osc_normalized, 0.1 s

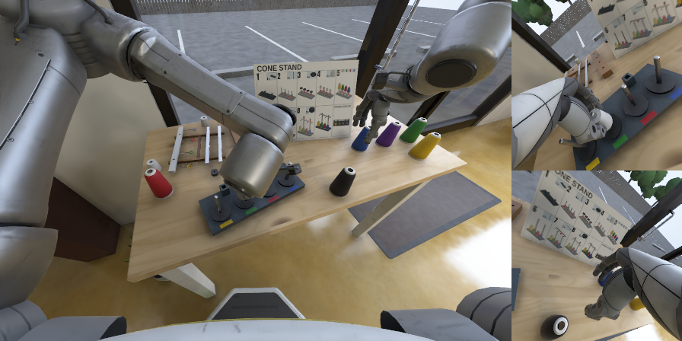R 523 -303 203, 0 -1 -100, 98 -17 0, 60, tips 12 12 134, 26 89 136, 7 89 135, -11 43 71. L 416 25 84, 1 0 -100, -94 -35 -1, 28, tips 15 -28 134, 26 -73 135, 7 -73 135, -12 -47 60. Base. Camera 133 -3 476, 67 -1 -74, -2 -100 0

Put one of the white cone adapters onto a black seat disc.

[0.000, 0.000, 0.000, 0.000, 0.000, 0.000, -0.17, 0.000, 0.000, 0.000, 0.000, 0.000, 0.000, 0.000, 0.000, 0.000, 0.000, 0.000, 0.000, 0.001, 0.000, -0.042, 0.000, 0.000, 0.000, 0.74, 0.000, 0.000, 0.000, 0.000, 0.000, 0.000, 0.000, 0.000, 0.000, 0.000, 0.000, 0.000, 0.000, 0.000, 0.000]
